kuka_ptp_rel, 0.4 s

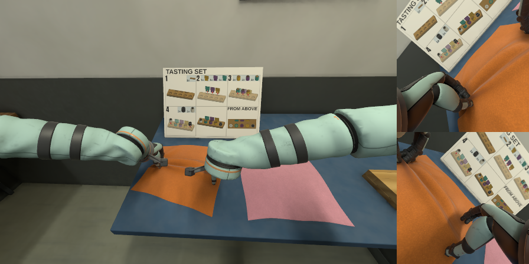R joints 123 44 -102 108 -141 80 -100, 568 -20 12, 1 1 -100, 100 -1 1, 61, tips 12 2 105, 17 74 106, 3 76 105. L joints 122 69 -109 115 76 -64 104, 593 173 15, 1 0 -100, -100 2 -1, 0, tips 14 -30 105, 18 -42 103, 4 -41 101. Torso joints 104. Base. Camera 263 6 412, 79 6 -60, 6 -100 -2

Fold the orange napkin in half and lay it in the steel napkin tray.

R: PTP_REL {A1 -0.04, A2 0.00, A3 0.00, A4 -0.06, A5 0.02, A6 -0.05, A7 -0.04}
R: GRIP(14.6)
R: SET_thumb({thumb_x 2.7, thumb_y 25.5, thumb_z -0.5})
R: SET_index({index_x 0.7, index_y -19.5, index_z -0.7})
R: SET_middle({middle_x -0.2, middle_y -14.8, middle_z 0.3})
L: PTP_REL {A1 -0.03, A2 -0.05, A3 0.01, A4 -0.08, A5 0.03, A6 0.02, A7 -0.05}
